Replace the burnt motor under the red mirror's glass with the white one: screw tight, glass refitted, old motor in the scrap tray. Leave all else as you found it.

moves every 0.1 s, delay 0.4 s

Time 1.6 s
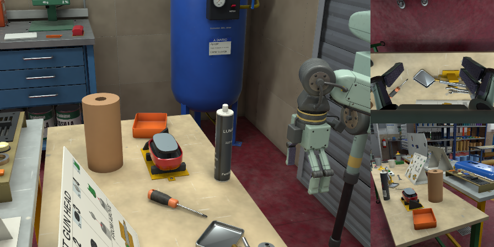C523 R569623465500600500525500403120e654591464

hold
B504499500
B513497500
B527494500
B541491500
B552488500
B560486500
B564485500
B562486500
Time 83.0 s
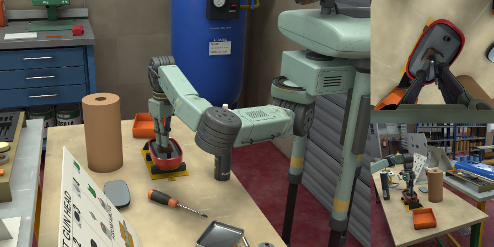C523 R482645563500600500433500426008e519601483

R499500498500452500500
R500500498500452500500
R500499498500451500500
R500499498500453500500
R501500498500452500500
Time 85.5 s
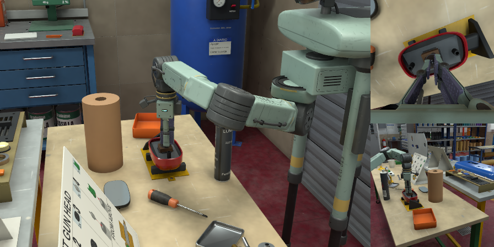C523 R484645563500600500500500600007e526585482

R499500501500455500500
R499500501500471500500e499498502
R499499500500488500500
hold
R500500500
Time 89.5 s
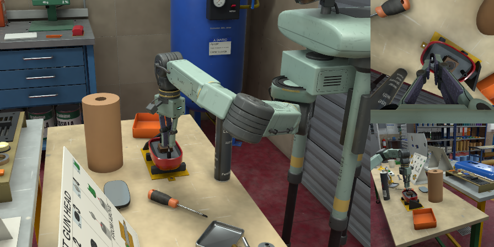C523 R488639550500600500430500572007e535588474

R500506500
R500506500
R500506500
R500504500
hold
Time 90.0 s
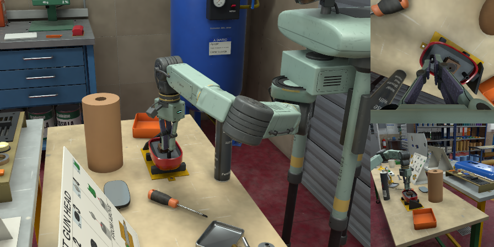C523 R488642550500600500430500572007e535590474

hold
R500501500500500500507
hold
hold
hold
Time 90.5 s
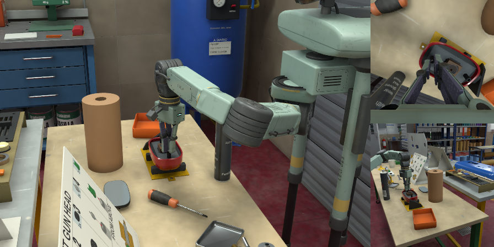C523 R488644550500600500430500572007e535591473

hold
hold
R500497500e500502499
R500493500500501500500e500500500
R500493500500507500500e499502500
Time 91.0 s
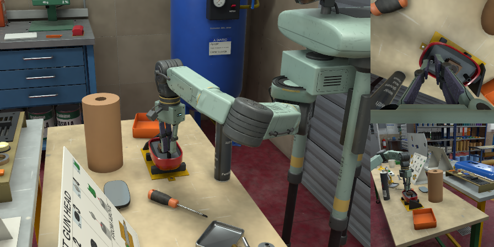C523 R488644550500600500430500572014e535591473

R500495500500514500500
R500498500500524500500
R500498500500532500500
R500498500500538500500
R500498500500541500500e499501500
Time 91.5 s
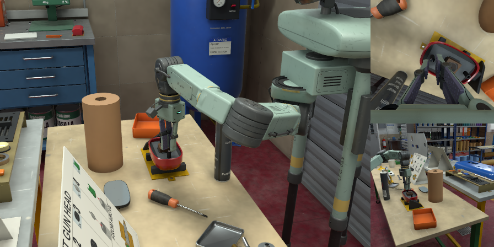C523 R488642550500600500435500576015e535591473

R500498500500541500500
R500497500500541500500e499500500
R500498500500542500500e501496501
R500498500500542500500
R500498500500539500500e499502500
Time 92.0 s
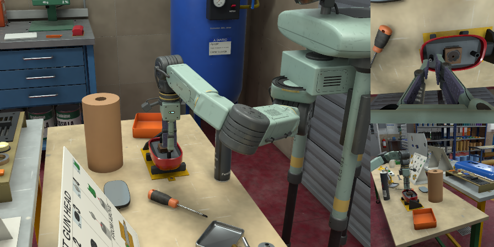C523 R488641550500600500490500600015e533595473

R499498501500535500540e502492501
R499499503500524500540
R499500506500515500540
R497502509500513500537
R495504512500516500500
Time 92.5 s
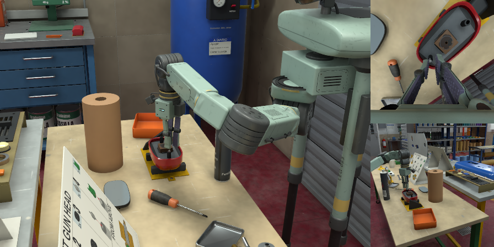C523 R488640550500600500558500581015e533595473

R494504515500519500500
R494504516500520500500
R494504515500519500500
R495504514500517500500
R496503512500515500500
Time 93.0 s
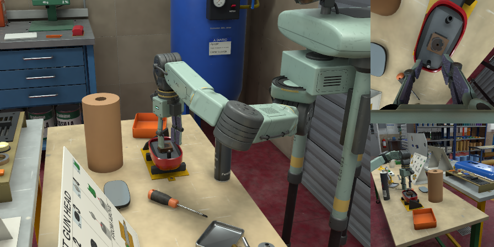C523 R486641554500600500581500559050e530594475

R497502510500512500500
R498501506500508500500
R499501503
R499500501501502501500
hold
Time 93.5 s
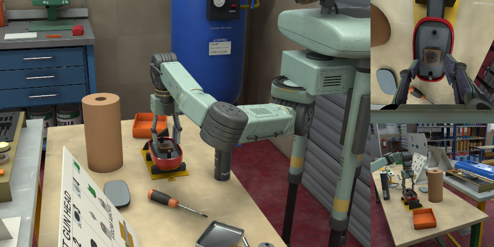C523 R484642561500600500594500534057e522596481

R500500500500501500500
hold
hold
hold
hold
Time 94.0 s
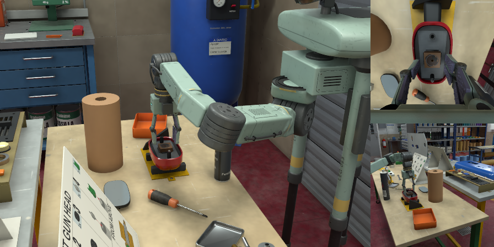C523 R483643562500600500597500526057e521597482

R500507501
R500513501
R500513501
R500508500500500500478
R500504500
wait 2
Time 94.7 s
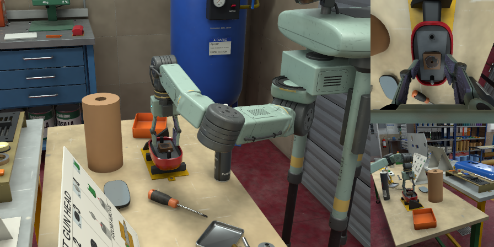C523 R483645563500600500597500525057e521598482

hold
hold
hold
hold
R500494500
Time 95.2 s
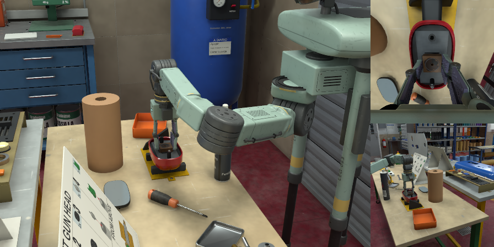C523 R483648563500600500597500525041e520600482

R499486500
R498475497
R496466494e508474501
R494456491e513463502
R493450490e512465504
R494455491
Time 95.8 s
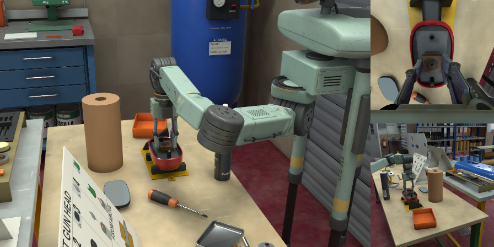C523 R483645563500600500597500525041e521598482

R495464492
R496475494
R498484496
R499492499
hold
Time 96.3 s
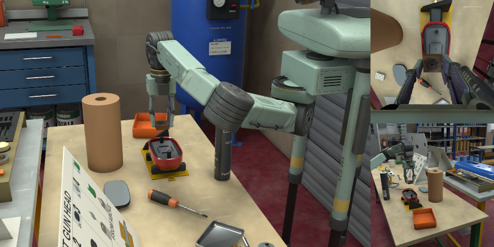C523 R480624559500600500597500525041e525584483

hold
hold
B499499500
B496495500
B492489500
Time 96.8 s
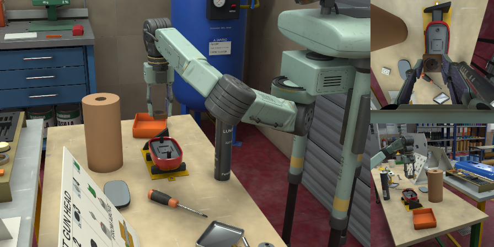C523 R479616557500600500597500525041e526581484

B488483499
R500500501 B484478499
B481473499
B477468500
B474464499
B472461499
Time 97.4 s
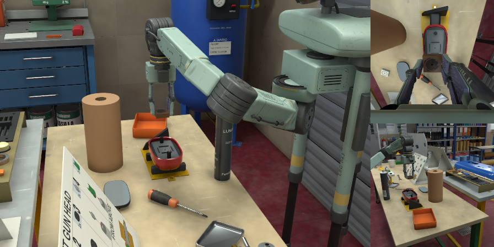C523 R481616561500600500597500525041e528581489

B471459499
B469457499
B468455499
B468455499
B469457498
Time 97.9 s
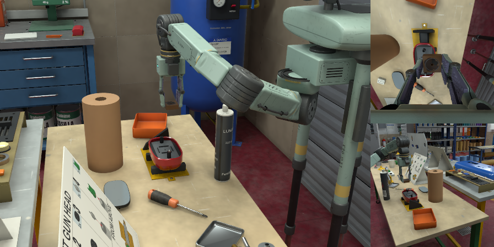C523 R489616581500600500597500525041e535581508

B469458498
B471460499
B473462499
B476466499
B479470499
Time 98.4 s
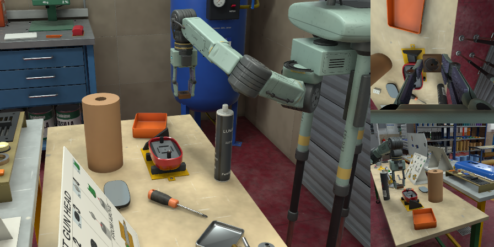C523 R499616608500600500597500525041e545581535

B482475500
B485480500
B489485500
B494492499
hold
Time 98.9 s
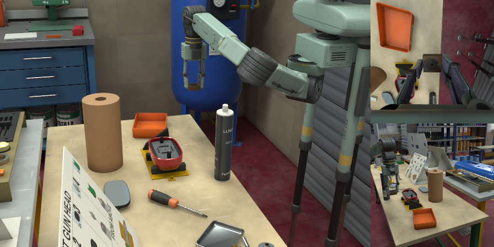C523 R507616628500600500597500524041e553581556

hold
hold
hold
hold
R493504499
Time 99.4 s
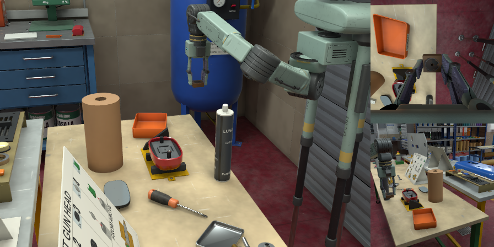C523 R511616637500600500597500524041e556581564

R485510499500501500500
R473520498500502500500
R463528497500504500500
R456532496500504500500
R455533497500504501500
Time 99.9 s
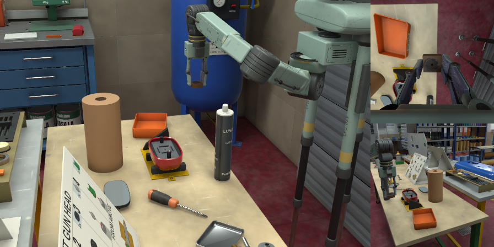C523 R509617637500600500597500524041e556581564

R454535497500503502500
R454536496500503502500
R455537496500504501500
R458536496500504501500
R464535497500503501500
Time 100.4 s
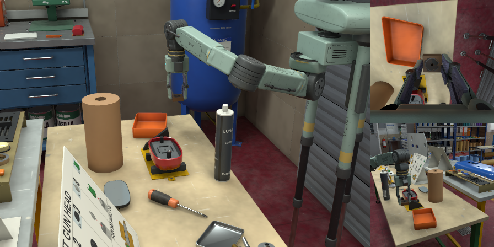C523 R489632635501600500598499518041e547589568

R472534498500503501500
R484531499
R494526500
R499518500
R500511500
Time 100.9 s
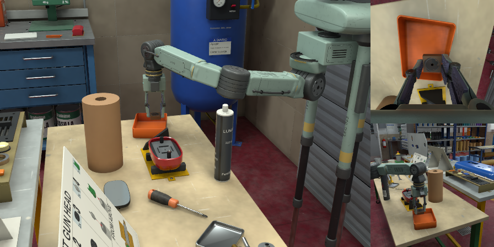C523 R469650634501600500599499513041e538599576

R500507500
R500504500
R500502500
hold
hold
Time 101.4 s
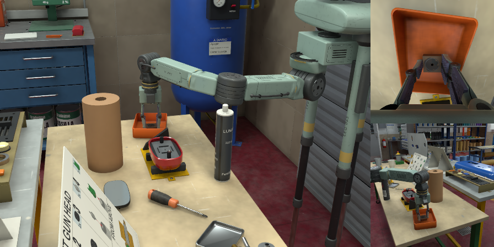C523 R466661634500600500599500511041e536605577

hold
hold
hold
R500498500
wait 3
R500500500500500500511
hold
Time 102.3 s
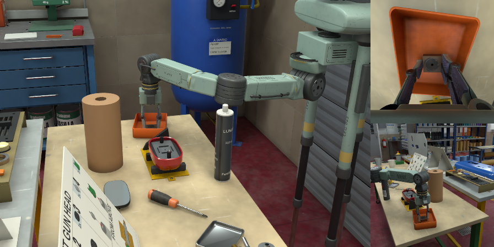C523 R466661634500600500599500511041e536606577

hold
hold
hold
hold
R500492500
R501483500
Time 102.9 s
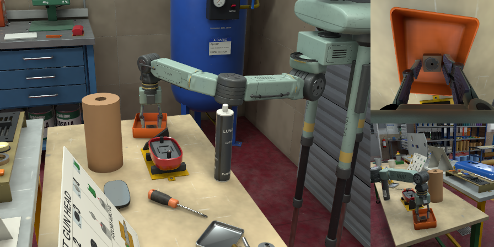C523 R466661634500600500599500511052e536606577

R505472499
R510466497
R521461494
R531461492
R539461490
R540463490
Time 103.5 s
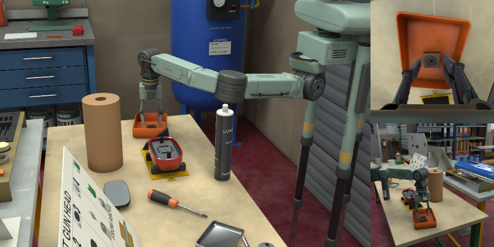C523 R467655634500600500599500511052e537603577

R541465489
R541466489
R540467490
R537470491
R530476493e517493489
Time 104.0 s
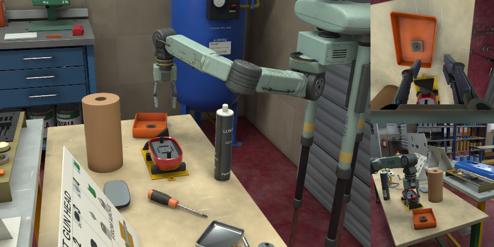C523 R480637630499600500599501511052e546592568

R523481494
R515488496
R509493497
R504497499
hold
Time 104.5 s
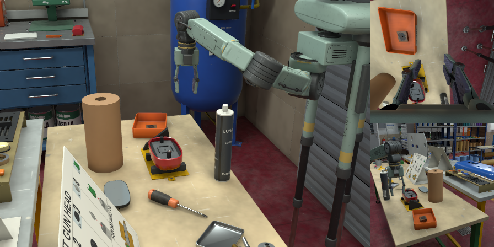C523 R501619625499600500599501511052e559585560

hold
hold
B501502500
B503505500
B507510500
B511516500
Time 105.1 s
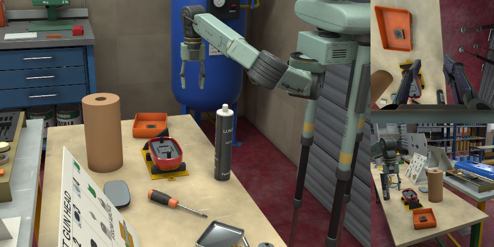C523 R506616623500600500599500511052e561584558

B514522499
B517526499
B520530499
B522535499
B524539499
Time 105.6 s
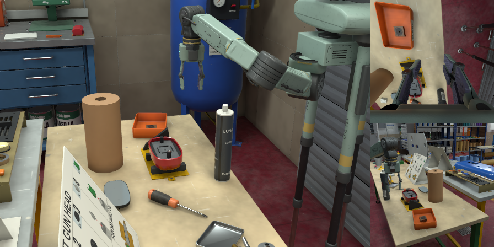C523 R504615619500600500599500511052e560584554

B526541499
B528542499
B529544499
B530546499
B529545499
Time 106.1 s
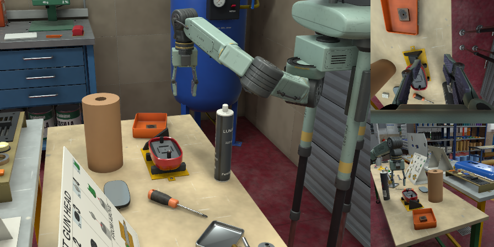C523 R499616604500600500599500511052e553584536

B528544499
B528542498
B527540498
B524537499
B521534500
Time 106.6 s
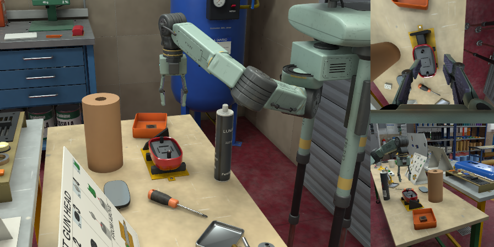C523 R488616576500600500599500511052e543584511

B519530499
B517525499
B513520499
B509515500
B505509500
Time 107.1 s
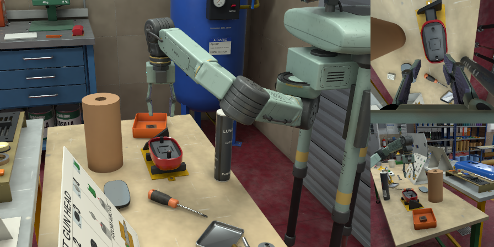C523 R481616557500600500599500510052e535584489

hold
hold
hold
hold
hold
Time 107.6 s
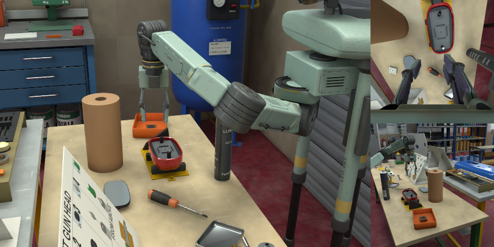C523 R476616544500600500600500510052e531584479

R500492500500500500507
R497486498
R486491490500502500500
R473505480500504500500e498499502
R463518473500505500500e499500501
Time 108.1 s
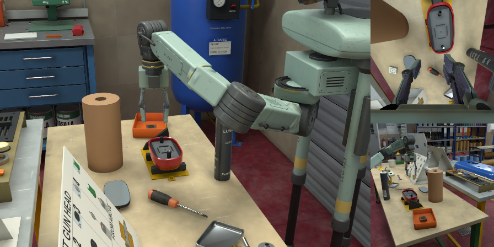C523 R476616545500600500600500510052e531584479

R461524470500506500500e496506500
R461528470500506501500e490516500
R461530471500506501500e487520501
R461531472500506501500
R460531471500506501500
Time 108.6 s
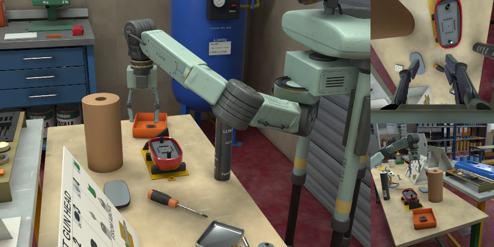C523 R467615538501600500600499505059e530582480

R461531471499506501500
R461531471499506501500
R462532472499506501500
R463533472500506501500
R466533475500506501500
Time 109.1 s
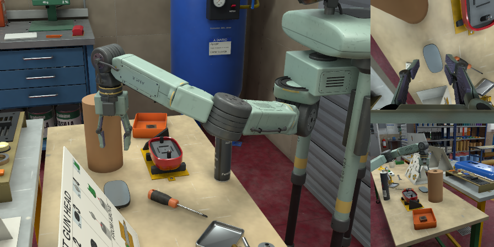C523 R447630523501600501600499495059e523592482

R471530479499505501500
R478527485499504501500
R486524491
R493516495
R498509498500501501500
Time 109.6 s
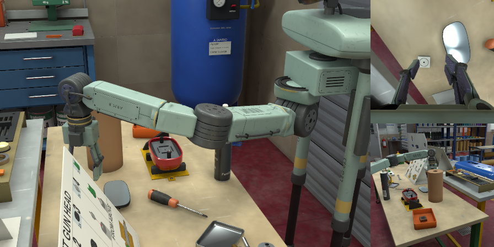C523 R428646509501600501599499484059e514600488

R500504500
hold
R500501500
hold
hold
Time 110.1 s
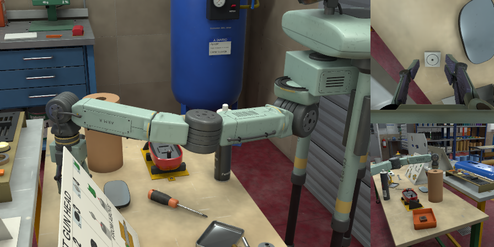C523 R421656504501600500598499481059e510605492

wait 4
R500501501
hold
hold
hold
R500507500
R500514500
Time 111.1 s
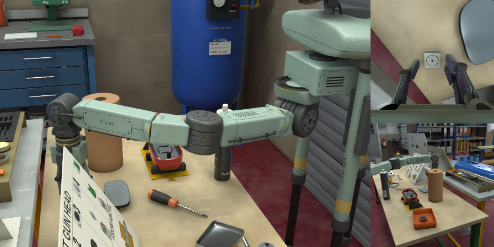C523 R421657505500600500598500480059e510606492

R500515500
R500510500500499500476
R500505500
hold
hold
hold
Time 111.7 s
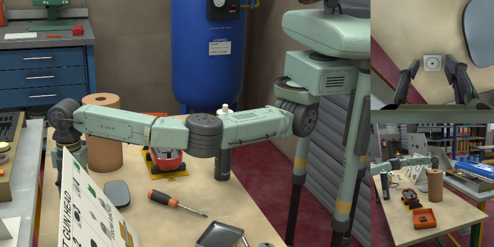C523 R421661505500600500598500480059e510608491

hold
hold
hold
R502493502
R506486505500499500500
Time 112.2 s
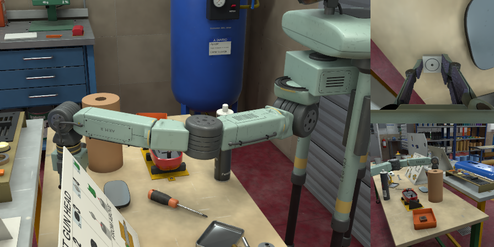C523 R421663505500600500598500481041e510609491

R516479515500496500500
R526477525500494500500
R535477532500492500500
R539479536500492499500
R541482538500492499500
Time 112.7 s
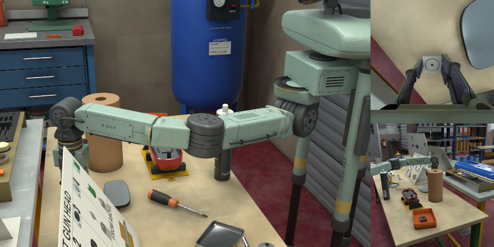C523 R423659506500600500598500482041e511607490

R540483538501492499500
R540484538501491499500
R541484539501491499500
R540485538501492499500
R540484539501492499500
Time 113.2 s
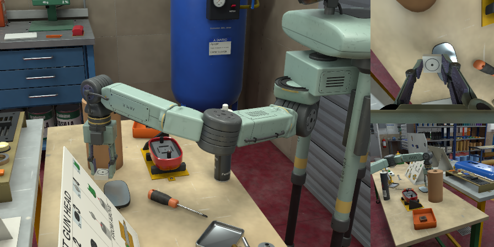C523 R439649521499600499600501494041e520601482

R541484540500491499500
R541486539500491499500
R540490539501492499500
R538494537501493499500
R533502531501493499500
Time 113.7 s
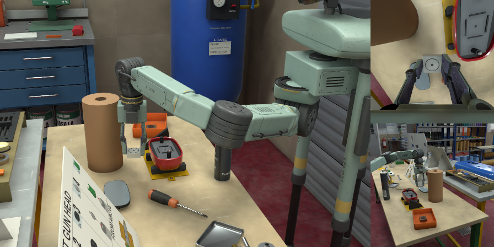C523 R462640543499600500599501510041e525595479

R524511523501494499500e495502504
R513518513
R505520506
R501514501500499500500
R500508500
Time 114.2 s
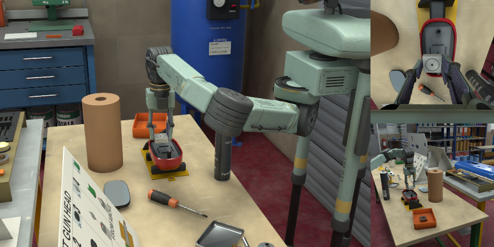C523 R481638560499600500597501523041e525588482

hold
R500502500
hold
hold
hold
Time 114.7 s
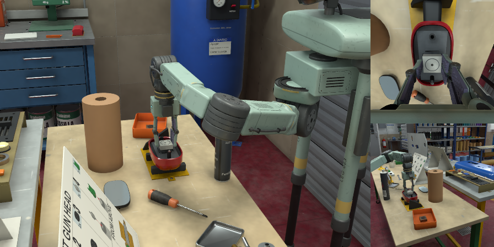C523 R483645562500600500597500526041e523591482

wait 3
R499501501500501500500
R499502502
R499503501
R500503500
R500503500
R500503500
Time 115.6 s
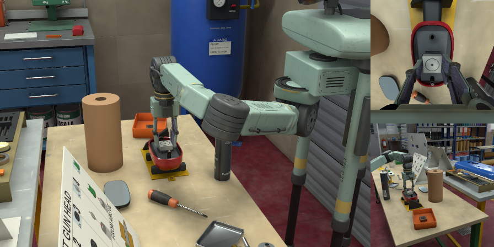C523 R483645563500600500597500526041e523591482

R500504500
R500503500
hold
R500500500
R500499500
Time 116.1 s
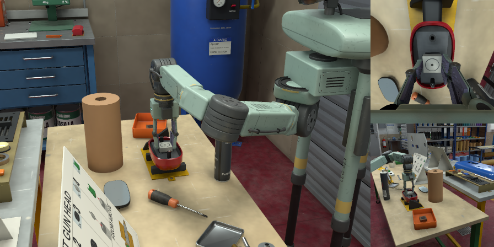C523 R483647563500600500597500525041e523592482

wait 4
R500500501500500500510
R500499501500500500509
hold
hold
hold
